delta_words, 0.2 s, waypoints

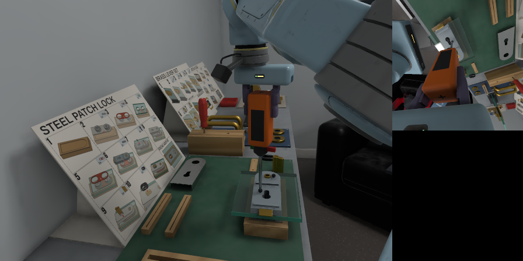R 98 154 532, -1 100 0, -87 -1 50, 41. Base. Camera 403, -3 34 94, 100 8 0

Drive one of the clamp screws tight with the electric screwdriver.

R down 4 tipaway 0 close 10
